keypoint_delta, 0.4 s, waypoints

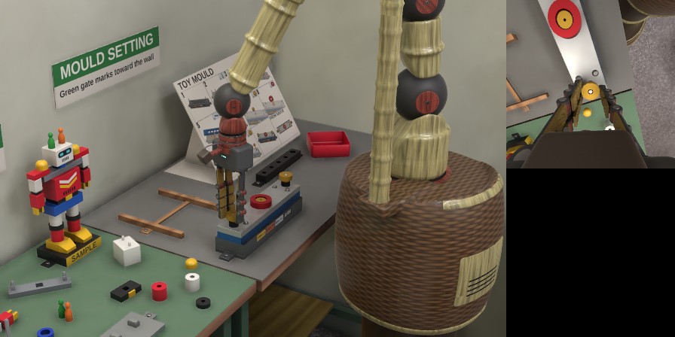R -45 906 1740, 0 100 0, 68 0 -74, 33. Base. Camera 1017, 0 42 91, 100 0 0

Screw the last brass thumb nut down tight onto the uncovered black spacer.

R500500500511499524489499475 B500500500
